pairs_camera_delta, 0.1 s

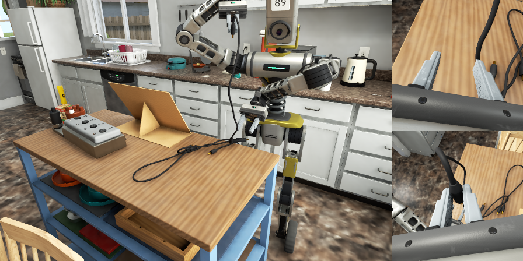R 141 -392 978, -4 92 -39, -100 -1 10, 17. L 209 -7 1091, -48 76 -43, -82 -21 54, 50. Base. Camera 1471, -3 -91 -41

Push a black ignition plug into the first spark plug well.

R: position x=+0 y=+0 z=+0 rotation rx=-0.1 ry=+0.0 rz=+0.0 grip=-17
